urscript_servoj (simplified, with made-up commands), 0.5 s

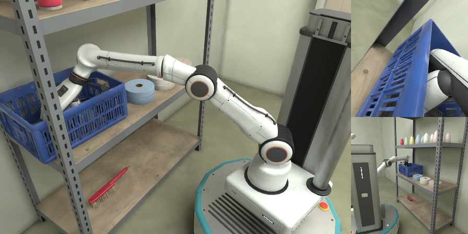R joints 53 47 42 -128 -77 132, 616 -563 645, 2 -18 -98, 99 13 0, 40, tips 21 35 176, 30 97 178, 5 97 178, -18 98 172, -39 101 155. Torso joints 60. Camera 852 365 1294, -54 -63 -56, -77 64 2
servoj([0.9234, 0.8214, 0.7377, -2.2403, -1.3514, 2.2966])
rq_move(179)
set_thumb([0.021, 0.035, 0.176])
set_index([0.030, 0.097, 0.178])
set_middle([0.005, 0.097, 0.178])
set_ring([-0.018, 0.098, 0.172])
set_little([-0.039, 0.101, 0.155])
set_torso([0.060])

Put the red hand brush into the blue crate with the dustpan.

servoj([0.9232, 0.8730, 0.5367, -2.2071, -1.5155, 2.4347])
rq_move(180)
